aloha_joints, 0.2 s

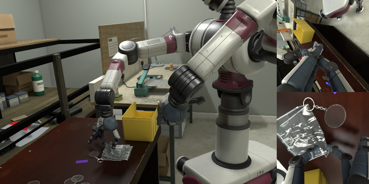R joints 95 25 61 72 97 60 -78, 622 -184 738, 0 0 -100, 55 -83 0, 16, tips 0 -20 144, 23 99 133, 0 14 146, -23 98 133. L joints 137 28 17 93 9 -54 -118, 541 169 951, -17 -65 -74, 20 72 -67, 0, tips 0 -24 136, 23 -9 156, 0 -32 156, -23 -9 156. Torso joints 180. Camera 989 828 1292, -45 -85 -28, -88 48 -6
[2.384, 0.492, 0.301, 1.618, 0.164, -0.948, -2.067, 0.00, 0.000, -0.024, 0.136, 0.023, -0.009, 0.156, 0.000, -0.032, 0.156, -0.023, -0.009, 0.156, 1.652, 0.436, 1.072, 1.252, 1.691, 1.053, -1.356, 0.13, 0.000, -0.020, 0.144, 0.023, 0.099, 0.133, 0.000, 0.014, 0.146, -0.023, 0.098, 0.133, 0.180]

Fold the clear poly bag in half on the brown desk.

[2.384, 0.492, 0.301, 1.618, 0.164, -0.948, -2.067, 0.00, 0.000, -0.030, 0.132, 0.023, -0.009, 0.156, 0.000, -0.019, 0.155, -0.023, -0.009, 0.156, 1.652, 0.436, 1.072, 1.252, 1.691, 1.053, -1.356, 0.16, 0.000, -0.021, 0.145, 0.023, 0.103, 0.129, 0.000, 0.019, 0.147, -0.023, 0.102, 0.129, 0.180]
